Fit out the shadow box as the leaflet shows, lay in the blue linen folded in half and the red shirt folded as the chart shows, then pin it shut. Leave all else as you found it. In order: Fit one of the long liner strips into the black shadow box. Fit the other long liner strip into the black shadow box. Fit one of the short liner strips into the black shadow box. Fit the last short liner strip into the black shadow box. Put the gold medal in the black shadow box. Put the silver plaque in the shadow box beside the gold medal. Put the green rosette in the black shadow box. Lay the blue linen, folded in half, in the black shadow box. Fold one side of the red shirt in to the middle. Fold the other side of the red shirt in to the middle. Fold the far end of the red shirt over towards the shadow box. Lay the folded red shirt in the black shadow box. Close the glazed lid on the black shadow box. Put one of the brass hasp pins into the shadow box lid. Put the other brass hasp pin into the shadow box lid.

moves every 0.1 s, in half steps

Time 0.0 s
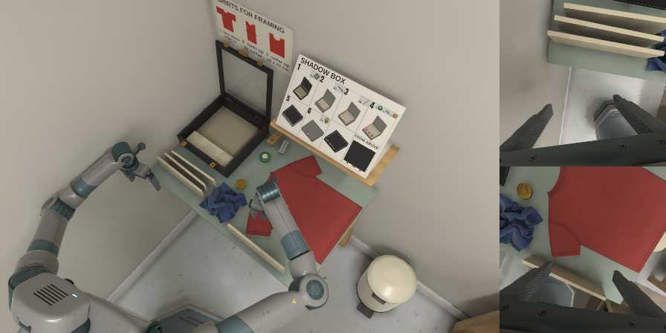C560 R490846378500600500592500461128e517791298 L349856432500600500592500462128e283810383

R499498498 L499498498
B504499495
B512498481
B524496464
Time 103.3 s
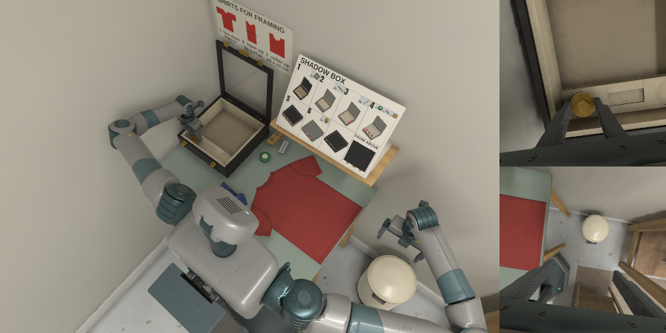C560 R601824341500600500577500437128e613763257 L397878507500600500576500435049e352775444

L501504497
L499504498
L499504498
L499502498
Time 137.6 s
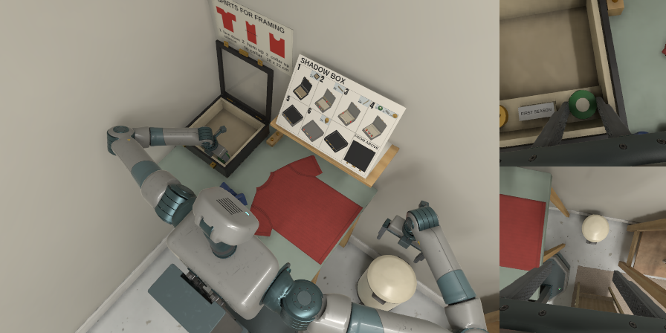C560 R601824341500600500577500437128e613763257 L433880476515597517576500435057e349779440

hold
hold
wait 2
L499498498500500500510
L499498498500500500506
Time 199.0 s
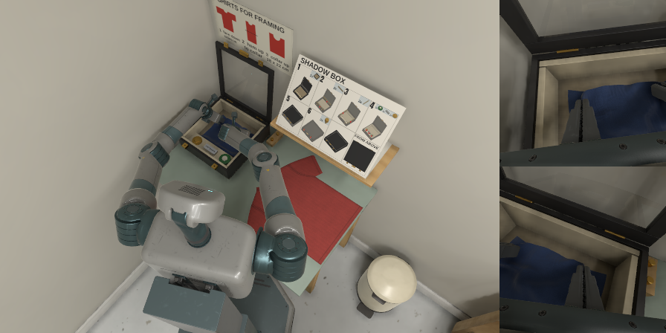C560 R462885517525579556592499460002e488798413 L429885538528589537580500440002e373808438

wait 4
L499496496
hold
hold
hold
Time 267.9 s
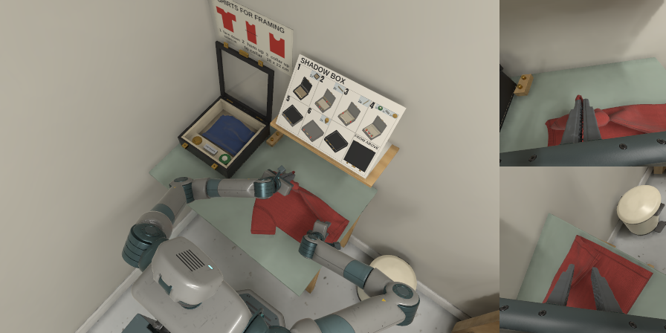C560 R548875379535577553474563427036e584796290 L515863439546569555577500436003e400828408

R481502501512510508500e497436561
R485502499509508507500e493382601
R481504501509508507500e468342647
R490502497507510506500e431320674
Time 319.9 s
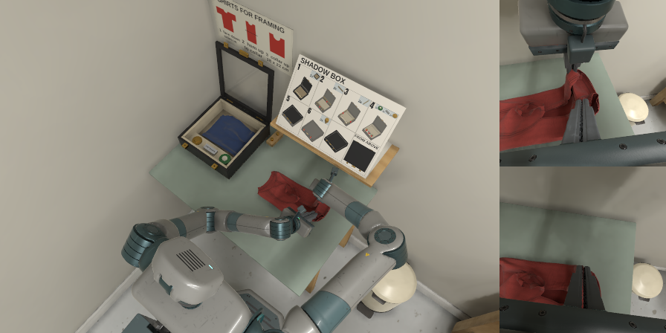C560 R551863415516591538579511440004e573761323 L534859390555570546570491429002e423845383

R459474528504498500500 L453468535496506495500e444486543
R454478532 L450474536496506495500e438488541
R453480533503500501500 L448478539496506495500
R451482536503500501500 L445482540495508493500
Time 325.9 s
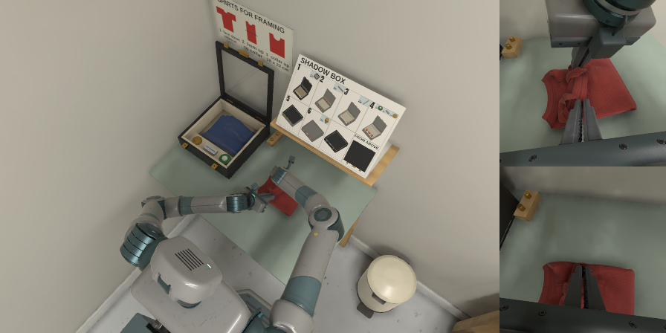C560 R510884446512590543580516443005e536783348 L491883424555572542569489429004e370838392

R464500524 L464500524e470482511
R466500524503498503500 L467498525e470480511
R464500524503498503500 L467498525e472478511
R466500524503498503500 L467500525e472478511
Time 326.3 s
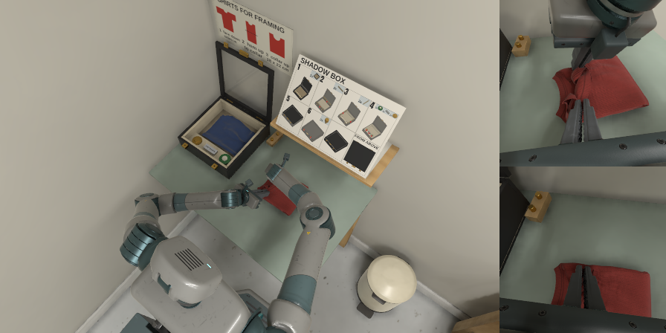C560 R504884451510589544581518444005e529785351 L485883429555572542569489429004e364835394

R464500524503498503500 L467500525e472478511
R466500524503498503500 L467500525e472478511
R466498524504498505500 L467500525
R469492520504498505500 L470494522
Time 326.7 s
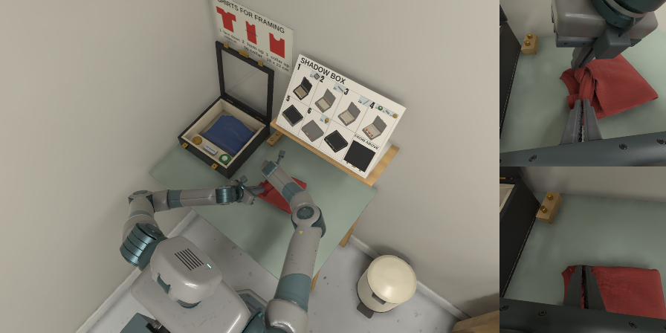C560 R498884455508589546581521445005e522787352 L479884434555572542569489429004e358831396

R472484517505498502500 L471484520
R478466510509498501500 L476468511499502498500
R483452506511496500500 L481452507499504496500
R490438502513496499500 L488440502496504495500
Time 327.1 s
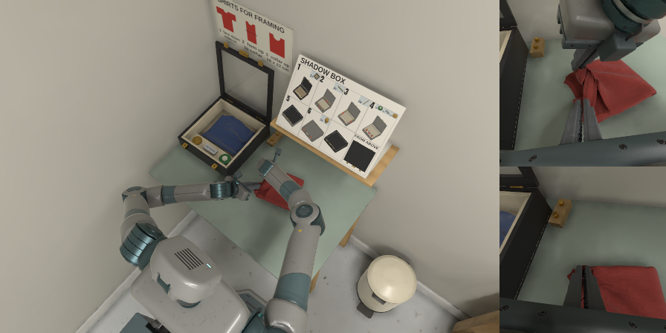C560 R494879458507586550582524448005e521785353 L475878437556572541568488428004e353826398

R494436500513496499500 L491436499497504497500
R497454497 L495454498
L497474499499502498500
hold
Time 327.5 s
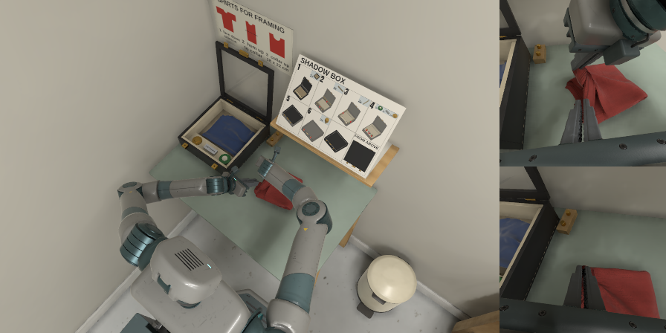C560 R494872458506584554583526450005e526780353 L474871437558571539567486427004e351821401

R499496498
hold
hold
R500496496
R500496496502500499495 L500500496500500500537
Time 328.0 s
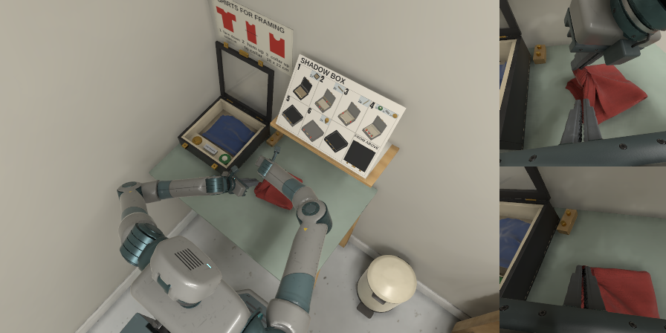C560 R494872458506584554583526450005e526780353 L474871437558571539567486427004e350821401

R502496495 L501512491499494503500
R502498495 L501524487497486503540
R504498494 L503532484495484504524
L503534486495486504500
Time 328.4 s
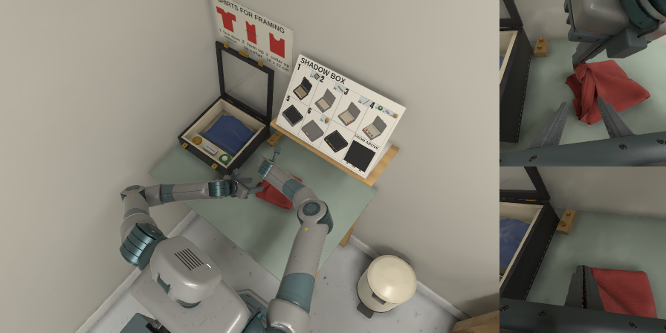C560 R494872458506584554583526450003e527780353 L474876435554573541572485432061e353825398

R502496495 L503534490
R502496495 L502536493e512516491
L500536496500498500500e507512491
R502498495 L503532497e506510493
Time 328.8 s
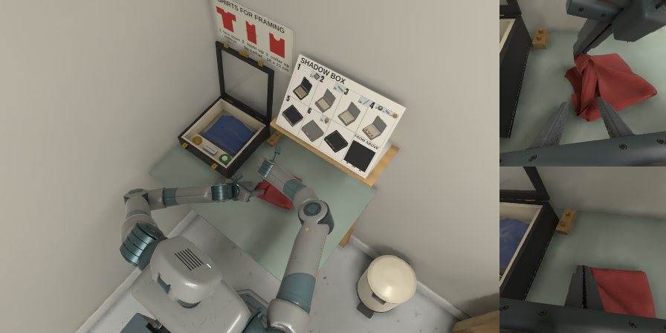C560 R495872458506584554583526450003e528779353 L474882435552574542574485434061e355828396

L503520497
L501510497
hold
hold
hold
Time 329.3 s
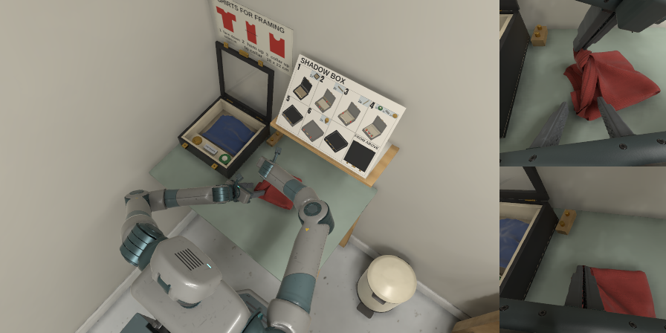C560 R495872457506584554583526450003e528779353 L474885434552574542574485434061e355829395

hold
hold
R500496496
R502496493
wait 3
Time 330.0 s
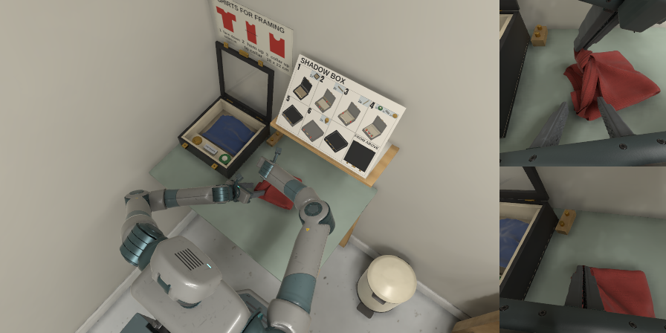C560 R495872457506584554583526450003e528779352 L474885434552574542574485434061e355829395

hold
L500500496500500500495
L500502496502500499485
hold
hold
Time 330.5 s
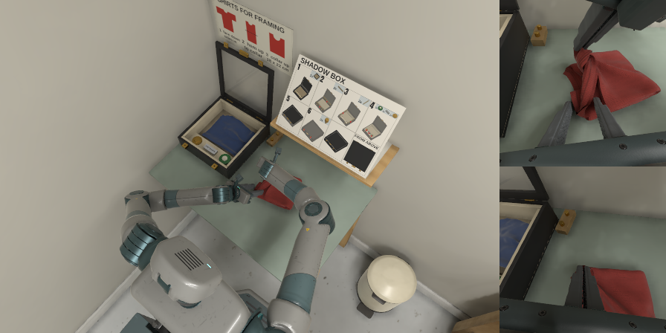C560 R495872457506584554583526450003e528779352 L474885434553574543574485434046e355830395

hold
L499498496500500500491
hold
L499498498500500500490
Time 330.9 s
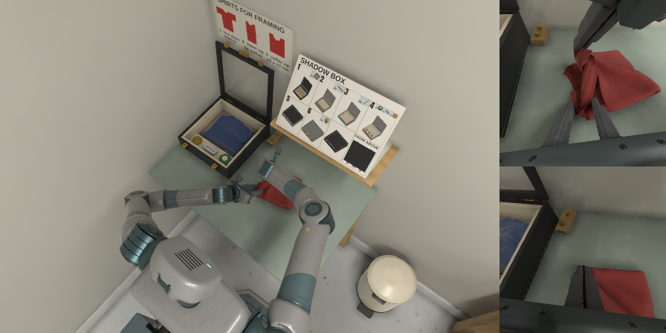C560 R495872457506584554583526450003e528779352 L474885434553573543574485434037e355830395

L501498497
hold
hold
L501498497500500500490
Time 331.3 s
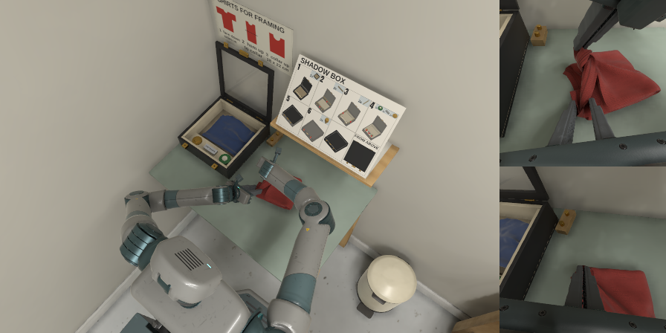C560 R495872457506584554583526450003e528779352 L474885434553573543574485434017e355830395

hold
hold
hold
L499498496500500500491
hold
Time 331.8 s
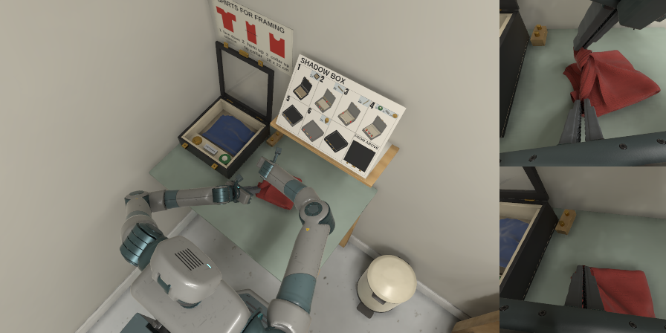C560 R495872457506584554583526450003e528779352 L474885434553574543574485434007e355830395

hold
L501498497
L501498497501500502495
hold
hold
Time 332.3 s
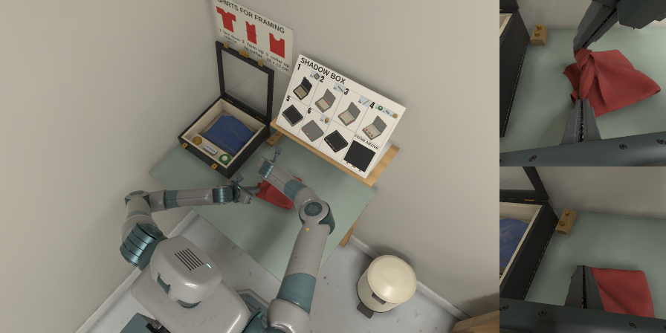C560 R495872457506584554583526450003e528779352 L474885434552574543574485434003e355830395

hold
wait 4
R503496497 L501488497502500499500
R503492497497498499500 L503480497
R505490496 L505470496503498497500
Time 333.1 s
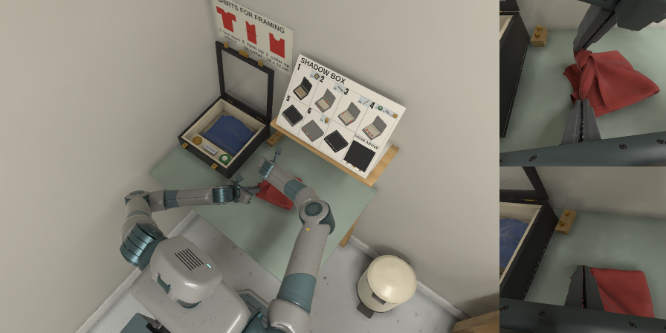C560 R495872457506584554583526450003e528779352 L475884434552574543574486434003e355830395

R505488496497498499500 L506466493
R507488495497498499500 L506462493503498497500
R509486495497496499500 L508460493504498499500
R512484493497496499500 L511458494506498498500
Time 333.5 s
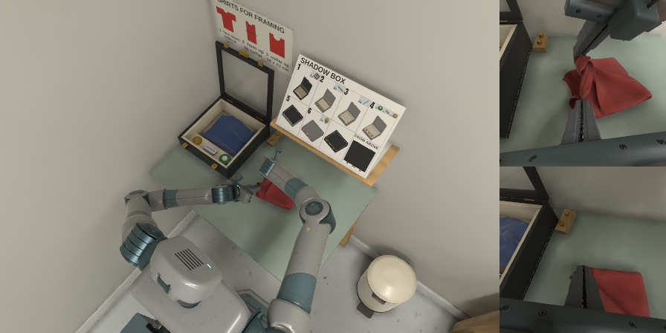C560 R496870457506585553584524451003e529777353 L476878433553572545574485435003e355829395

R514480491497496499500 L515456490505498496500
R517478489 L519454488
R520476486497496499500 L522454485503498497500
R522476485 L522454485503498497500
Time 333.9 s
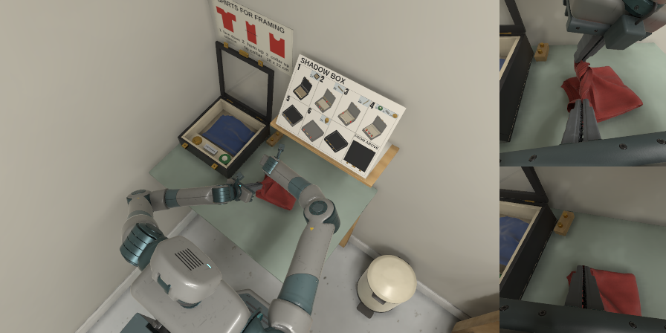C560 R499867455506586552585523453003e532775352 L478871432554570547575485435003e358830396

R522476485497496499500 L522454485505498496500
R522476485 L523454487
R520478486497498499500 L521458488503498497500
R520480486497498499500 L521460488503498497500
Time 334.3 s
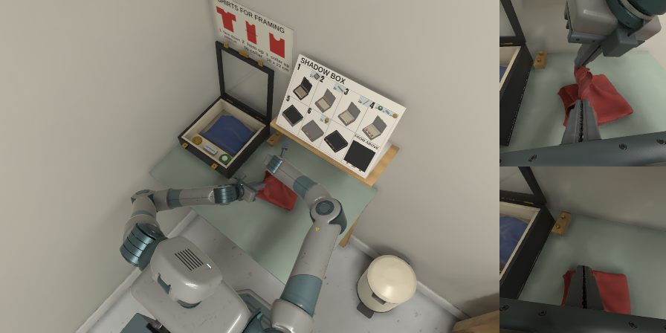C560 R503863453505586551586522454003e537771350 L482863430555568549575485436003e362832397

R517480489 L517466487e521500511
R512486491 L512476491
R506492493 L506486493502500499500
hold
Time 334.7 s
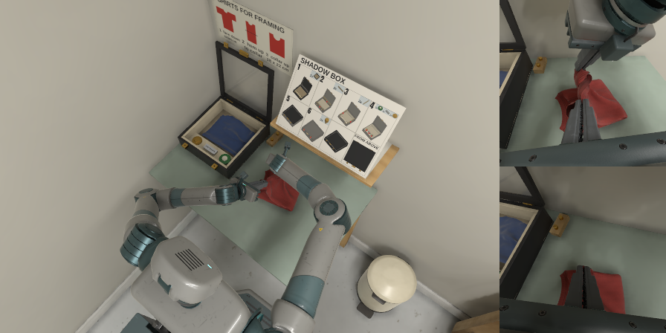C560 R505861452505587550586521454003e539769349 L485859429555567550575485436003e364832398

hold
hold
hold
R506492493500498500500 L508490493
R514488491 L517482489
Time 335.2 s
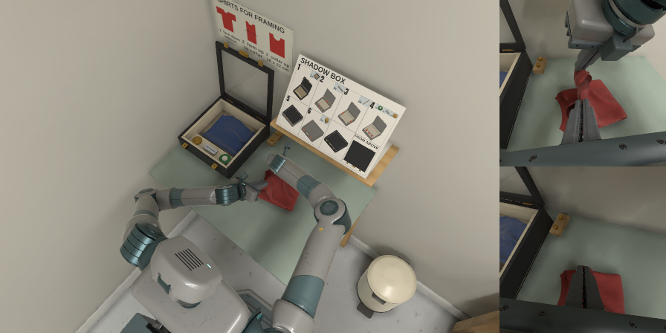C560 R505861452505587550586521454003e539769349 L485859428556566550575485436003e365832398

R518482487499496498500 L526474484502498499500
R520482486 L530470482503496501500
R522478485 L532468482
R524478484501498497500 L533466481503496501500
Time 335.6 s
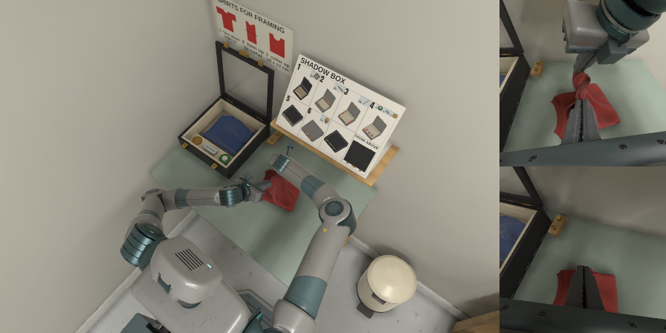C560 R509858450505587550587520456003e543766348 L490854426555566551576486437003e372834398

R524478484501496497500 L535464480
R525478482 L539464479504496499500
R530478482500496500500 L540464476
R533478479500496500500 L544466475504496499500
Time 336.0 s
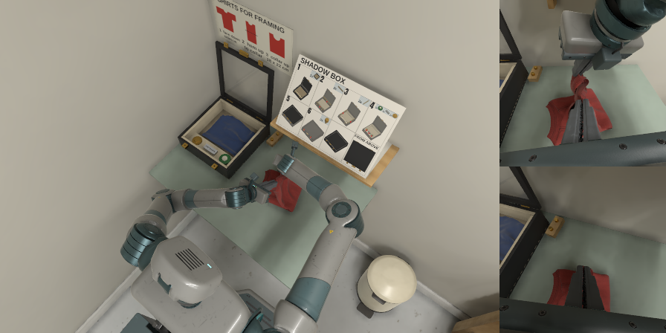C560 R513855448505586550588520457003e548763345 L496848423554565553577486438003e382836398

R536480478499496498500 L547468471504496500500
R538482477501496497500 L553472469e580506497
R542486475502494499500 L554476469503496501500e584506496
R545488472502494499500 L556480468503496501500e584504491
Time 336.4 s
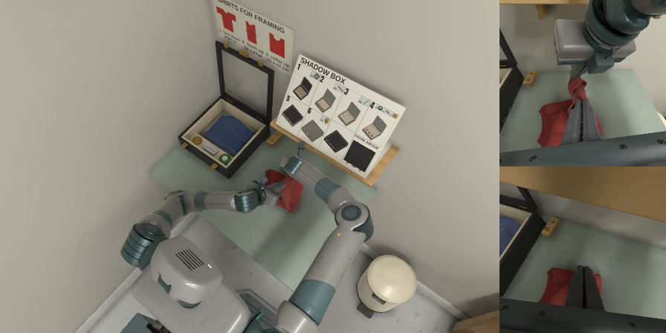C560 R520852444504586551590519460003e554761341 L505844418553564556579488440003e396838398

R547492471502494499500 L558486467503494501500e582506486
R545494472502494499500 L558488467e579506483
R543502473 L556496468504496500500e573506479
R544506475502498499500 L554504469504496500500e566508477
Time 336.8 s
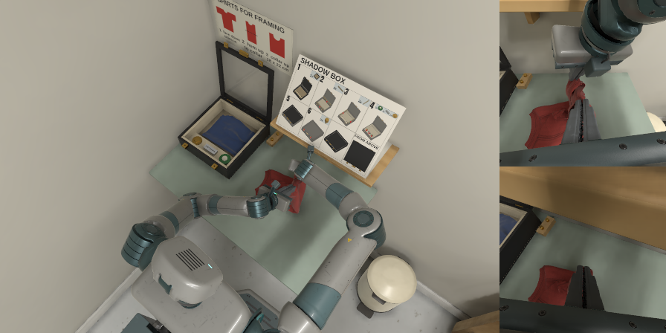C560 R528851440503586552591519463003e561759335 L515842413551564558580489442003e409839395

R540512476 L551512470504496500500e559506475
R540516476503498501500 L549518471503496501500
R536518478 L545520472503496501500
R535518478 L544522475503498501500
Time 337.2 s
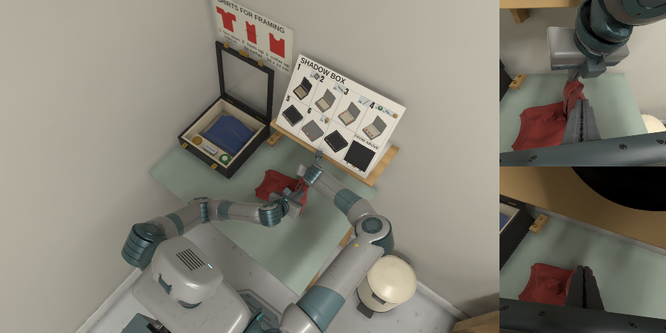C560 R535854436502585553591520464003e566761330 L524845408549563561582491444003e419841390

R533518479 L542520475503498501500
R533518479502500499500 L540520476503498501500
R530516482503498501500 L536518478503496501500
R528516483 L535516478503496501500
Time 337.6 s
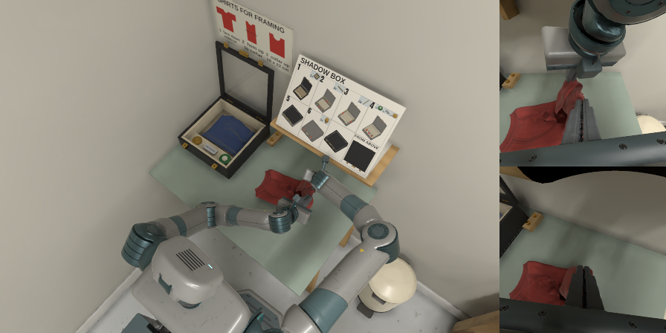C560 R541857433502585553591521464003e570763326 L531849404547562562583492445003e426842385

R526514484 L531516480503498501500e533498485
R522512485502500499500 L527514481503498501500
R515506490 L517508489
hold
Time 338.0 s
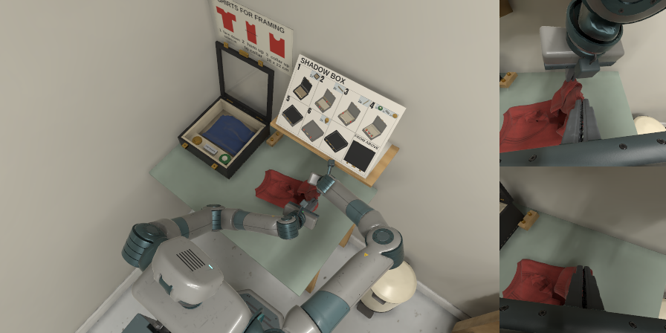C560 R545860431501584554591521465003e573765323 L536852401546562564584494446003e431842382

hold
L497498499
hold
hold
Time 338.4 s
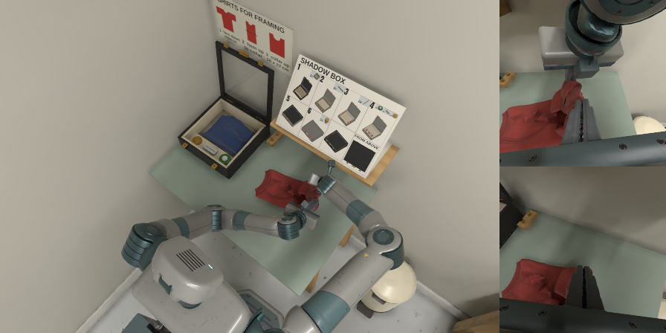C560 R546860430501584554591521465003e573765323 L537852401546562564584494446003e431842382

hold
hold
R496498500
L496498500
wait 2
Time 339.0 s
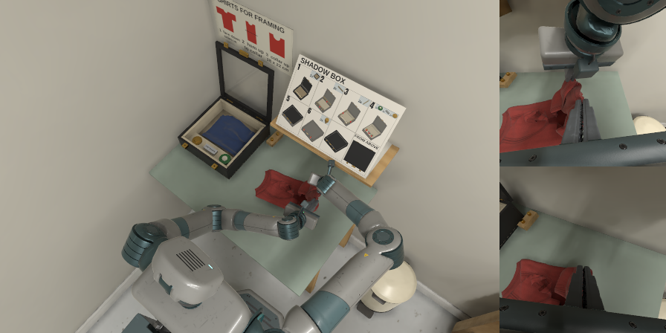C560 R545860431501584554591521465003e572765323 L536852401546562564584494446003e431842382

hold
hold
R506504493 L509506495
R514510491501498502500 L520514490501498502500
R523516487 L530520484
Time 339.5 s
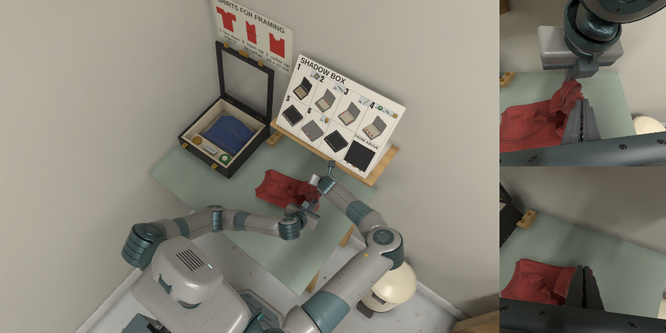C560 R546861430501584554591521465003e573765322 L538853400545562564584494446003e432842381

R528520485501498504500 L535522480503498501500
R532522482501498504500 L538526477503498501500
R531522480503498503500e513514482 L540530476
R533522481503498503500 L543532477501496502500
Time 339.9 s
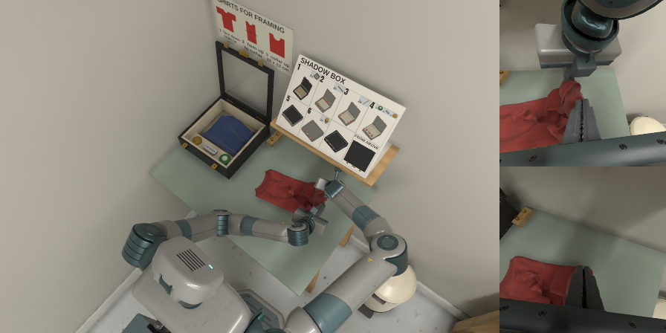C560 R552865427499584555591524466003e576768319 L545858397544562566585496447003e438842376

R533524481 L543534477501496502500
R533528481501498502500 L543534477501496502500e543492473
R532530482501496504500 L541536478501498502500
R530530482 L537538479501498502500
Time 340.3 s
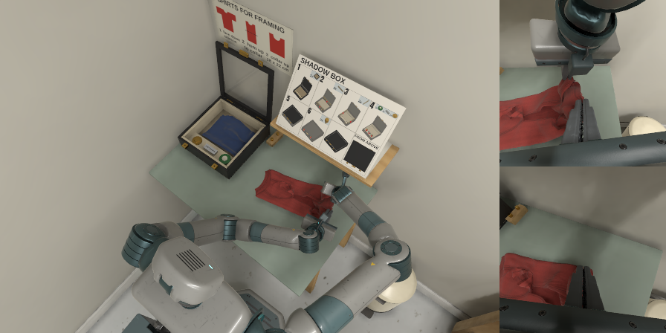C560 R558870424496583556591526468003e578770315 L553864393541562567586497450003e445841371

R528530483501498504500 L535538480501498502500
R525528486500498504500 L532538482501496502500
R523530487 L528536483501496502500
R521528488500498504500 L525536486
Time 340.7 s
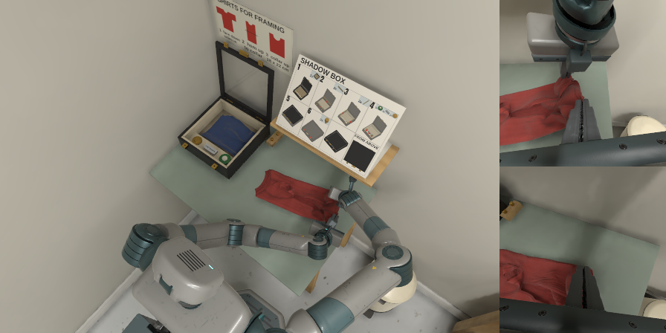C560 R564875422493583556591528469003e579774313 L559872390539562568587499451003e451841365

R518526487 L525534486501498502500
R515522490501498502500 L521530488
R514518491501498502500 L518524487501498502500
R506510493 L510516492
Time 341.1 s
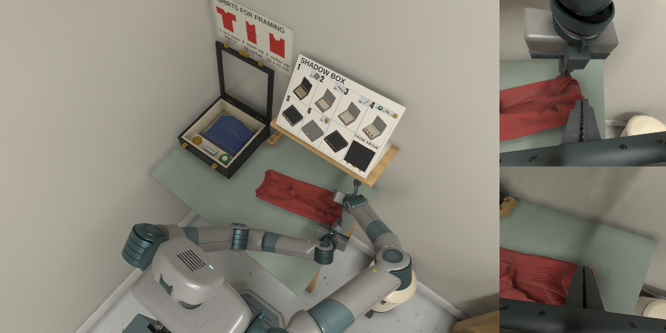C560 R567880420491582556591530470003e579778311 L563878388537562569588500452003e455839360

R502504495 L503506497
R497500497
hold
hold
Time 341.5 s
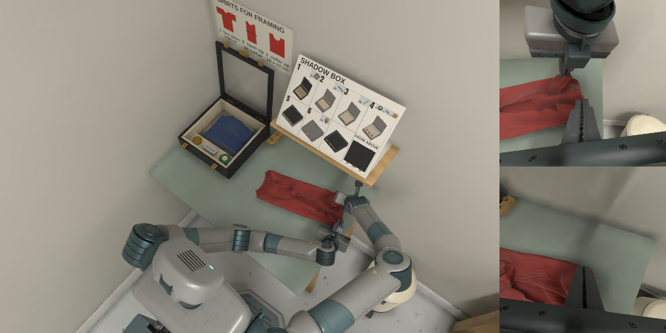C560 R568881420491582556591530470003e579779311 L564879387537562569588500453003e456839359

hold
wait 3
R493496498
hold
hold
